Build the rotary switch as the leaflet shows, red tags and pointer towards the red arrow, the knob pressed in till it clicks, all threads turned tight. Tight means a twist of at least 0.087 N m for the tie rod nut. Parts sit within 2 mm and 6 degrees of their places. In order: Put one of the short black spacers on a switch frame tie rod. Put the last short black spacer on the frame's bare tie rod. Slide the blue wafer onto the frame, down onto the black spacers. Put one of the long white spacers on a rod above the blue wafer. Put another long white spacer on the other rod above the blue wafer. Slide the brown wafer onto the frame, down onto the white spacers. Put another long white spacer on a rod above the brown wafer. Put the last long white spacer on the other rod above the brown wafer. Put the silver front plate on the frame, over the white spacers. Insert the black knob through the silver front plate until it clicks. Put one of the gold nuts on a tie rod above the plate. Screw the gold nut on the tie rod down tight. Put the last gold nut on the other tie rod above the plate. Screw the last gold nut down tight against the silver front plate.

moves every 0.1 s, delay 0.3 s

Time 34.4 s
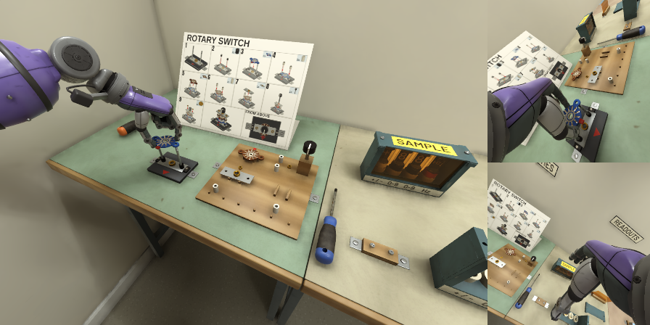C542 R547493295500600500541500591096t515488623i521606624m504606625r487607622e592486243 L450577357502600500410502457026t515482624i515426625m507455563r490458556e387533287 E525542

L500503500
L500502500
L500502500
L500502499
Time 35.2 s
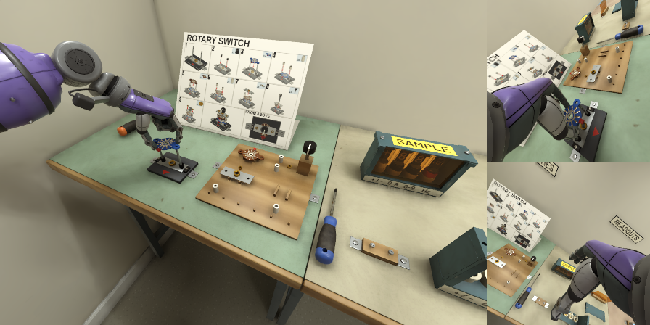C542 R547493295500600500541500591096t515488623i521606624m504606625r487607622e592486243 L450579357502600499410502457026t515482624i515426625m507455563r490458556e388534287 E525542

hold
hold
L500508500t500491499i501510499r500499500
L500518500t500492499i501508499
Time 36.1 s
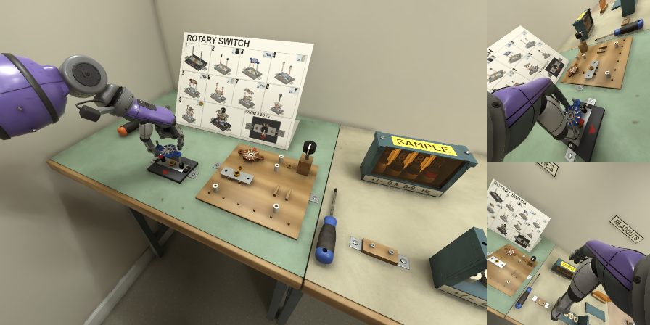C542 R547493295500600500541500591096t515488623i521606624m504606625r487607622e592486243 L450586357502600499410502457027t515482624i515425625m507455563r490457556e388535287 E525542

Lm500501502
Lr500501502
Lm500500502
Lt500496500i500503500m500500501r500500501
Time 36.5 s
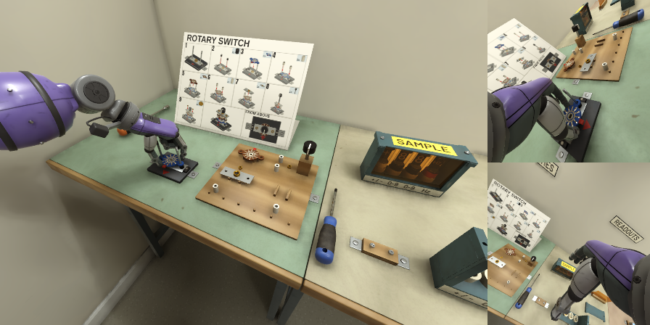C542 R547493295500600500541500591096t515488623i521606624m504606625r487607622e592486243 L450593357503600499410502457027t515483624i515425625m507455565r490458558e388536287 E525542

Lt500499500i500501500m500500499r500500499
L500501500t500501500i500499500m500500499r500499499
Lt500502500i500499500
Lt500502500i500498500
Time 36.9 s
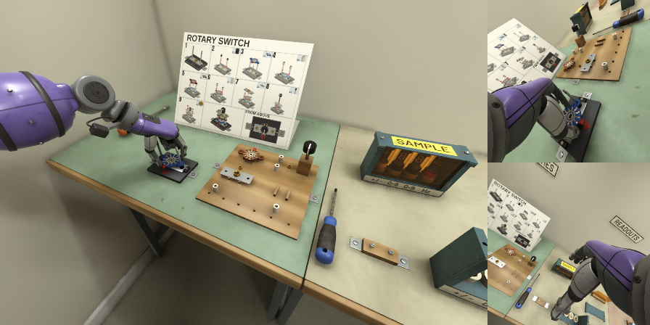C542 R547493295500600500541500591096t515488623i521606624m504606625r487607622e592486243 L450593357502600499410502457027t515483625i515425625m507456567r490459560e388536287 E525542

Lt500503500i500498500
Lt500504500i500496500
Lm500500504r500501503
Li500497500m500500506r500501505
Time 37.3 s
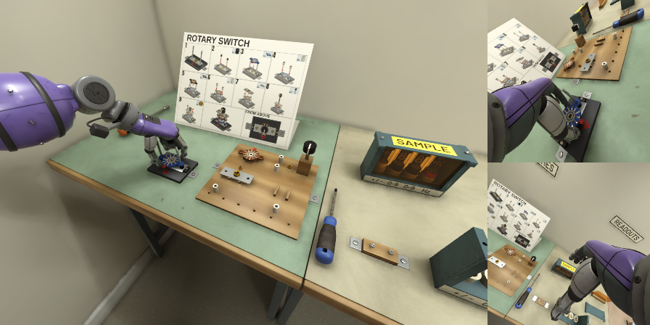C542 R547493295500600500541500591096t515488623i521606624m504606625r487607622e592486243 L450593357502600499410502457030t515485625i515423625m507456566r490458559e388536287 E525542

Lm500500506r500501505
Lm500500504r500501504
L500499500r500501503
Lm500500502
L500498500
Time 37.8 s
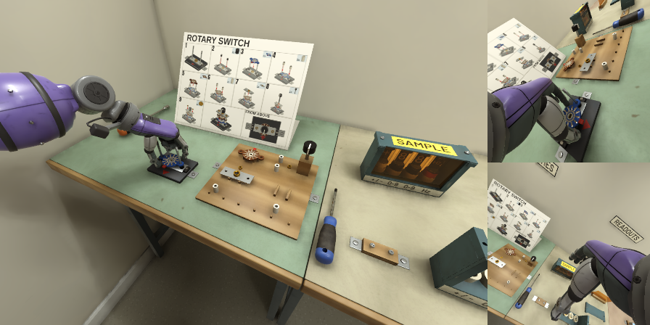C542 R547493295500600500541500591096t515488623i521606624m504606625r487607622e592486243 L450593357502600499410502457036t514489625i515419625m507456572r490459563e388536287 E525542

L500498500
L500495500
L500491500
L500490500
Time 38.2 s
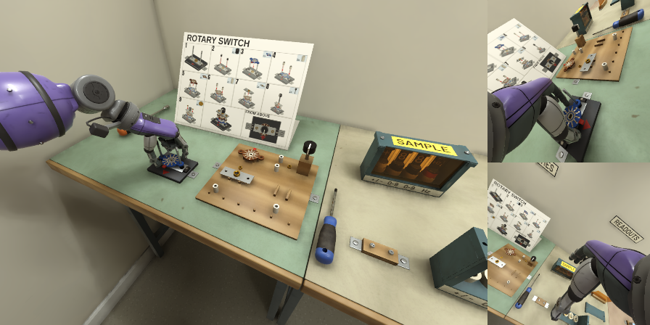C542 R547493295500600500541500591096t515488623i521606624m504606625r487607622e592486243 L450593357502600499410502457036t514489625i515419625m507456574r490460566e388536287 E525542

L500491500
L500495500
hold
hold
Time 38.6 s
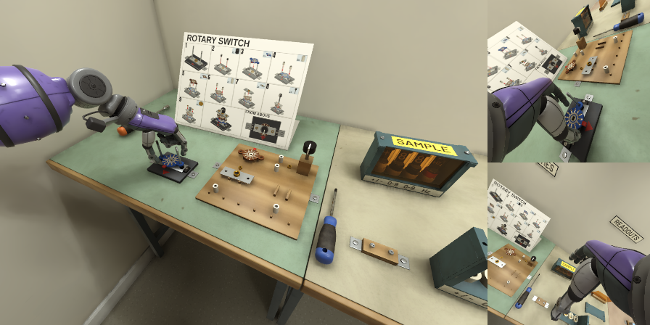C542 R547493295500600500541500591096t515488623i521606624m504606625r487607622e592486243 L450589357502600500410502457036t515489625i515419625m507456574r490460566e388535287 E525542

L500491500t500498499i500503500
L501481500t500492499i500509500
L505468497499498500500t500489500i500512500
L511462492498494500500t500488500i500512500
L527470481496485499500t500490500i500509500
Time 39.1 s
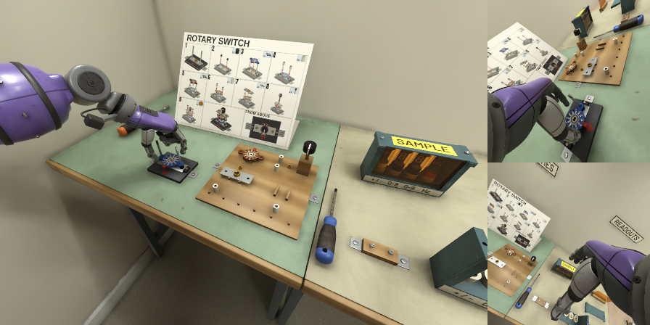C542 R547493295500600500541500591096t515488623i521606624m504606625r487607622e592486243 L450587357502600499410502457035t515488625i515419625m507456574r490460566e388535287 E525542

L543485470494476497500t500492500i500504500
L553496463493470496500t500498500i500503500
L553500462494469495500t500497500
L546506467495473494500i500504499m500500499e509505514
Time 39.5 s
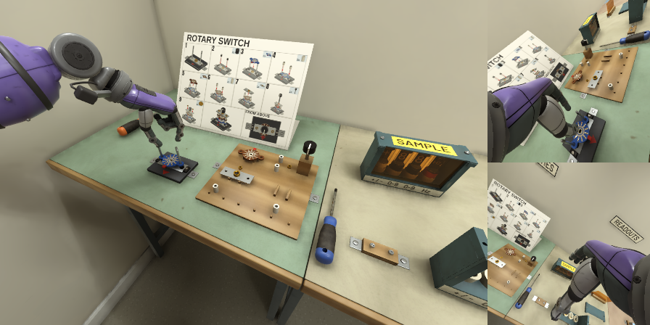C542 R547493295500600500541500591096t515488623i521606624m504606625r487607622e592486243 L455574354503600497414501448016t515476624i515433625m507456574r490460566e387533286 E525542

L534513477496481495500t501497499i501505499m500500497r500499498
L520525487497489497500t501500500i500501500m499500500r500500501
L507534494t500497500i500502500m500500499r500500499
L500531499t500500501i499497501m500500502r500500501
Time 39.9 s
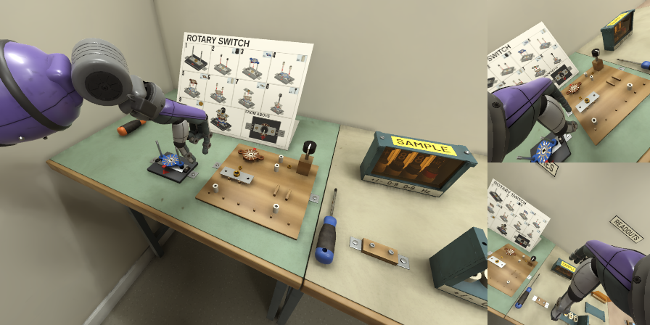C542 R547493295500600500541500591096t515488623i521606624m504606625r487607622e592486243 L476574339511599492442500419010t515472624i515436625m507456574r490460566e389534289 E525542

L499521500
L500510500t500501500r500500501
hold
L500501500
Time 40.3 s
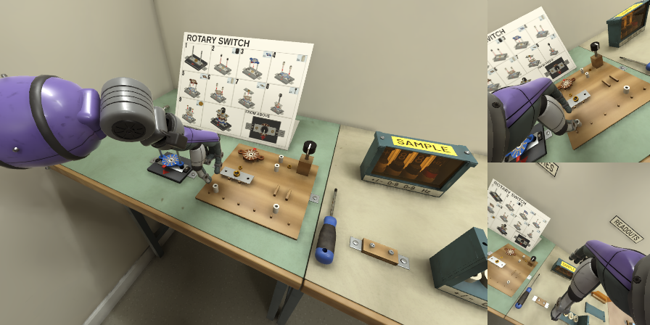C542 R547493295500600500541500591096t515488623i521606624m504606625r487607622e592486243 L481585335515598491450499413007t515470624i515438625m506456573r490460565e391538292 E525542

hold
L500501500
L501504499501499500500
L502508498501499499500
L502511498
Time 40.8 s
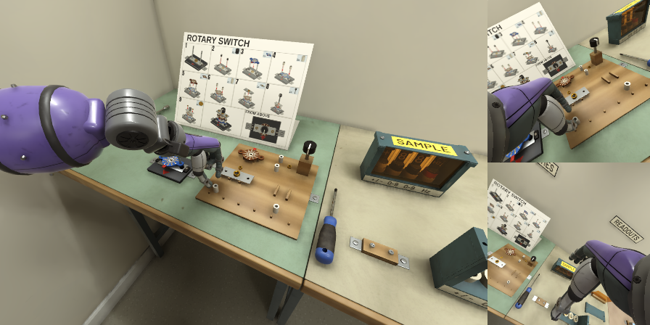C542 R547493295500600500541500591096t515488623i521606624m504606625r487607622e592486243 L481588335515598491450499414009t515470624i515435626m507456574r490460566e391538292 E525542

L501511500
L500509500
L500507500
hold
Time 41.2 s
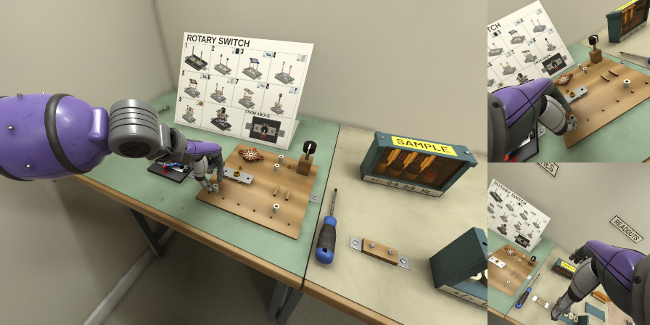C542 R547493295500600500541500591096t515488623i521606624m504606625r487607622e592486243 L482591335515598492451500413009t515470624i515435626m507456574r490460566e391539292 E525542

hold
hold
Lt500495500i501506500
hold
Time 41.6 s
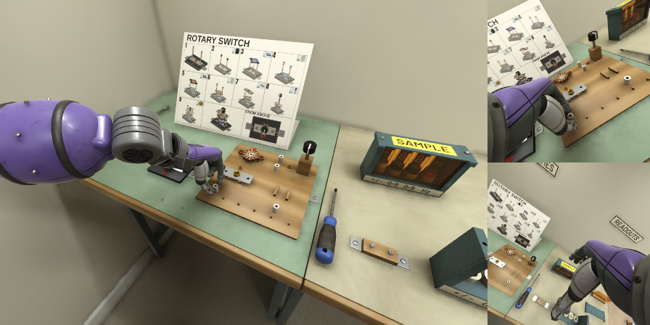C542 R547493295500600500541500591096t515488623i521606624m504606625r487607622e592486243 L482594335516598492451500413009t515470624i515435626m507456574r490460566e391540292 E525542

Li501506500
Lt500499500
Lt500495499i500506498m500500499r500500499
Lt500491497i501510496m500500497r500500497
Lt501489497i502511496
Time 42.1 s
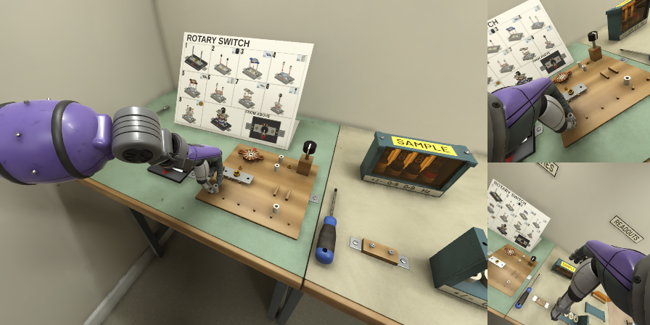C542 R547493295500600500541500591096t515488623i521606624m504606625r487607622e592486243 L482594335516598492451500413002t515466624i516441626m507456574r490460566e391540292 E525542

Lm500500497r500500497
L500496500t502489497m500500497r500500497
L500489500m500500497
L498477501m500500497r500500497
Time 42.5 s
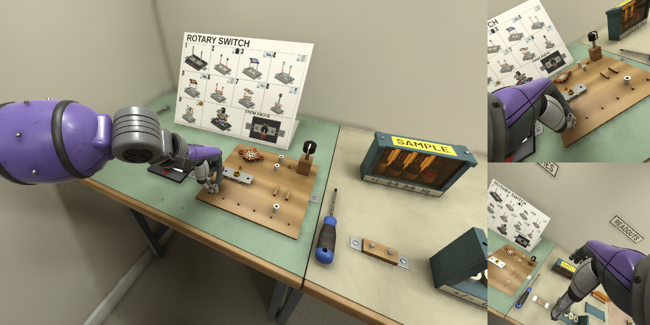C542 R547493295500600500541500591096t515488623i521606624m504606625r487607622e592486243 L482594335516598492451500413000t515465624i516443625m507456572r490460564e391540292 E525542

L495465504500501500500
L484463511500504501500m500500497r500499497
L469470521500508501500
L456478529500511500500
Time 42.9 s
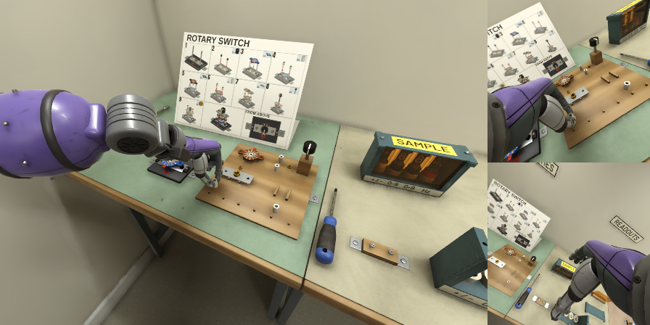C542 R547493295500600500541500591096t515488623i521606624m504606625r487607622e592486243 L481587335516598492450501413000t515465624i517443625m507456568r490460560e391539291 E525542

L449482535500513499500m500500497r500499498
L448485535500513500500
L448486535500513500500
L455490530500512500500m500499498r500499499
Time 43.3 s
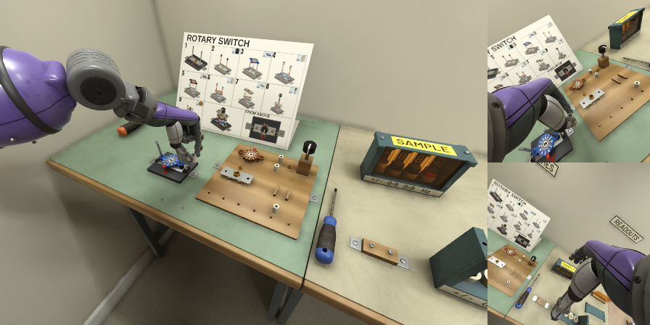C542 R547493295500600500541500591096t515488623i521606624m504606625r487607622e592486243 L467576344514599490440500420000t515465624i517443625m507456566r490459558e387533286 E525542

L463495525500510500500
L475503516500507501500
L487509508501504501500
L495510503
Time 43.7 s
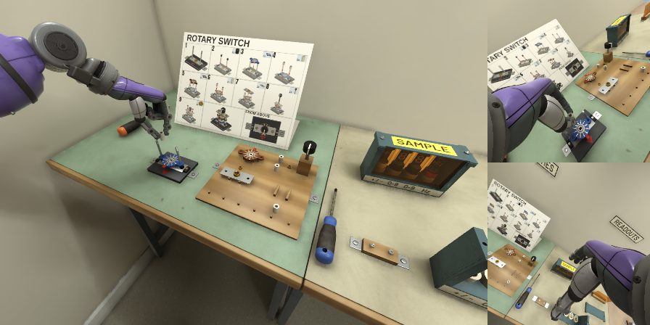C542 R547493295500600500541500591096t515488623i521606624m504606625r487607622e592486243 L449571356513598488429500430000t515465624i517443625m507456563r490458556e386531284 E525542

L499506501
hold
hold
hold
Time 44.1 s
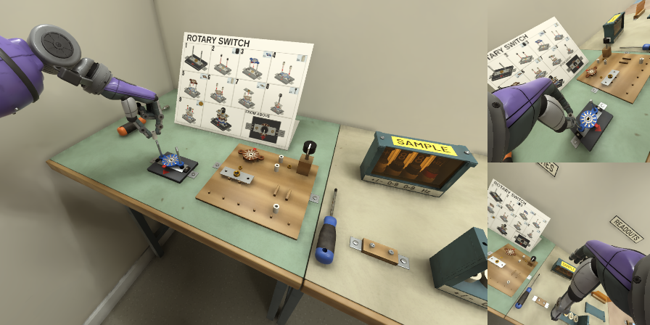C542 R547493295500600500541500591096t515488623i521606624m504606625r487607622e592486243 L442573361511599487424500435001t515465624i517443625m507455562r490457556e387533286 E525542

hold
L501502500
L501503500500501500500
L501504500
L500504500
L500504500
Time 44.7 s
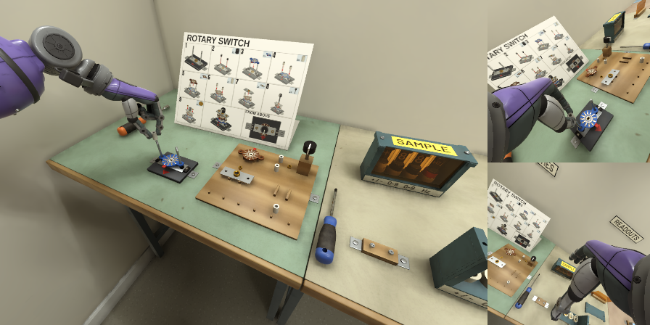C542 R547493295500600500541500591096t515488623i521606624m504606625r487607622e592486243 L442574361511599487424500435001t515465624i517443625m507455562r490457556e387533286 E525542

L500504500
L500504500
L500503500
hold
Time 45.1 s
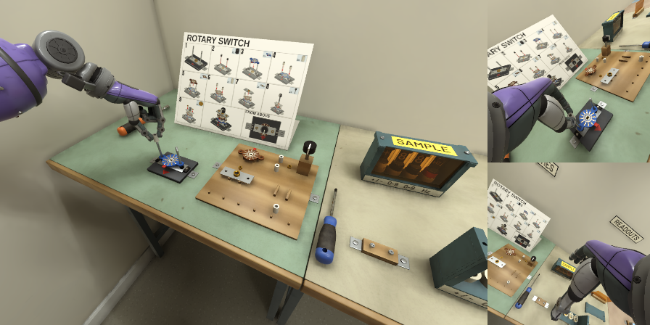C542 R547493295500600500541500591096t515488623i521606624m504606625r487607622e592486243 L442575361511599487423500436001t515465624i517443625m507455562r490457556e387533286 E525542

hold
hold
L500508500t502491497i501507498
L500516500t502493497i500506498
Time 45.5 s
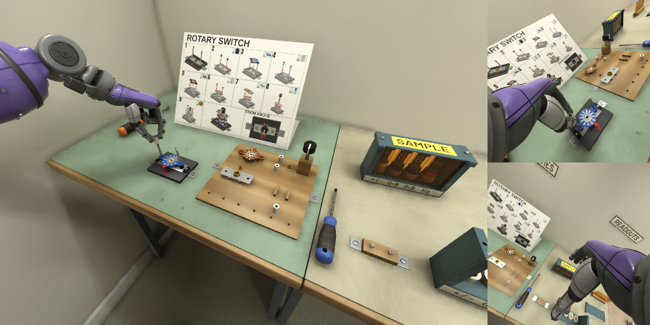C542 R547493295500600500541500591096t515488623i521606624m504606625r487607622e592486243 L442576361511599487423500436001t515465624i517443625m507455562r490457556e387533286 E525542

L500523500t502494498i500505498m500500501
L500525500t501495499i500505499m500500502r500500501
L500521500t501496499i501504499r500501502
L500513500m500501502
L500506500m500501502r500501502
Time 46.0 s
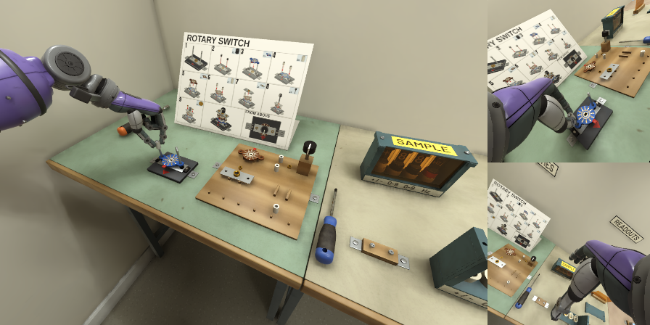C542 R547493295500600500541500591096t515488623i521606624m504606625r487607622e592486243 L442582361511599487423500436001t516465624i516442625m507455562r490457556e387534286 E525542

Lt500496499i500504499m500501502
Lm500500502r500500502
hold
hold
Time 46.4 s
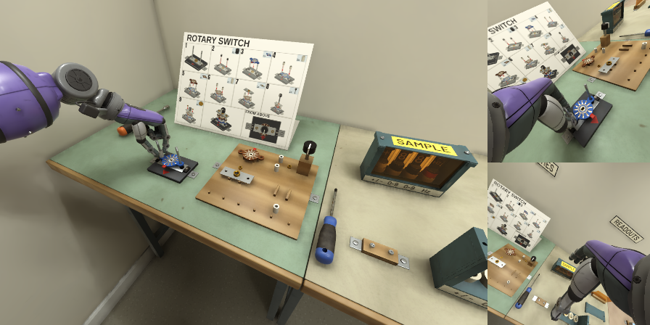C542 R547493295500600500541500591096t515488623i521606624m504606625r487607622e592486243 L442588361511599487423500436001t516465624i516442626m507456564r490458558e387535286 E525542

Lt500498499i500502499
Lt500499500i500501500r500500499
L500501500t500501500i500499500m500500499
Lt500502500i500498500
Lt500502500i500498500
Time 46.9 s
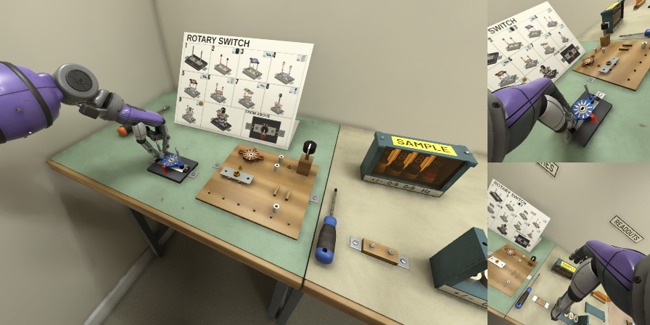C542 R547493295500600500541500591096t515488623i521606624m504606625r487607622e592486243 L442588361511599487423500436001t516465624i516442626m507456567r490458560e387535286 E525542

Lt500503500i499497500
Lt500503500i499495500m500500502r500501502
Lm500499503r500501504
Lm499499504r500501505
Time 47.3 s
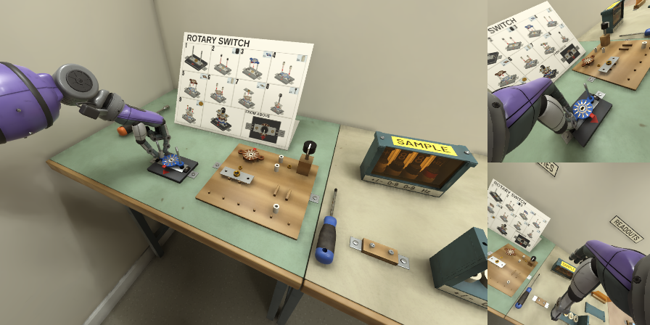C542 R547493295500600500541500591096t515488623i521606624m504606625r487607622e592486243 L442589361511599487423500436004t516467624i516440626m507456566r490458559e387535286 E525542

Lt500501500i500499500m499499504r500501505
Lm499500502
L500499500m500500502
Lm500500502r500500501
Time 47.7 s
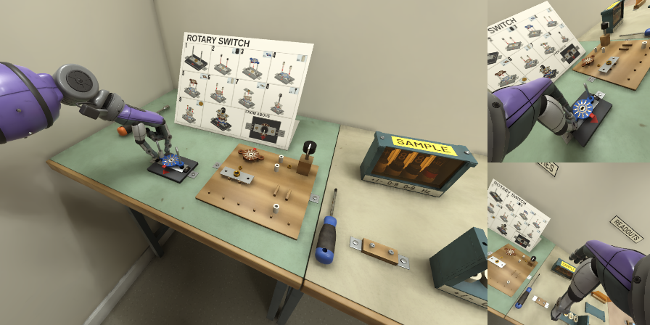C542 R547493295500600500541500591096t515488623i521606624m504606625r487607622e592486243 L442589361511599487423500436009t515470624i515435626m506455569r490459563e387535286 E525542

L500498500
L500496500
L500489500m500501501
L500478500
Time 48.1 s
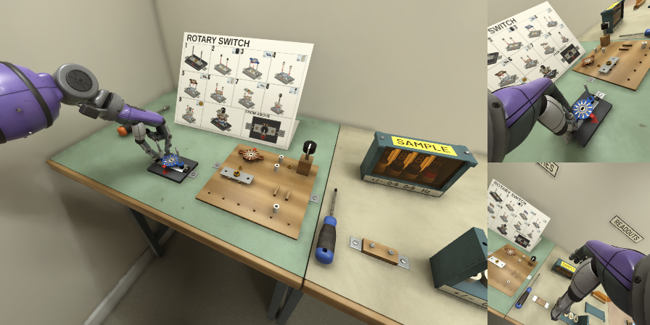C542 R547493295500600500541500591096t515488623i521606624m504606625r487607622e592486243 L442588361511599487423500436010t515470624i515435626m506455572r490460566e387535286 E525542

L501463500m500501501
L508458500m500501501
L524465498500501500500
L542479496499503500500m500500501e512503518
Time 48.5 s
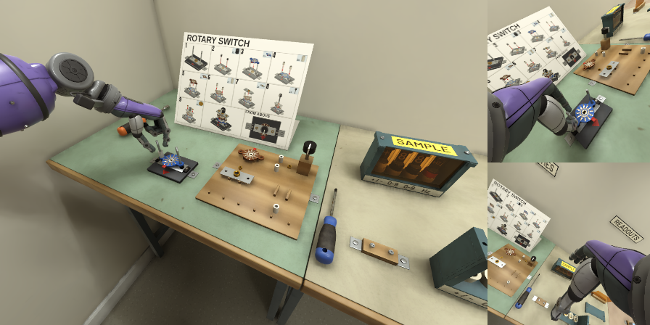C542 R547493295500600500541500591096t515488623i521606624m504606625r487607622e592486243 L442582361511599487423500436009t515470624i515435626m506456573r490460566e387534286 E525542

L557491495499504500500e518505524
L565497495500504500500
L568501494500504500500
L568500493500504500500
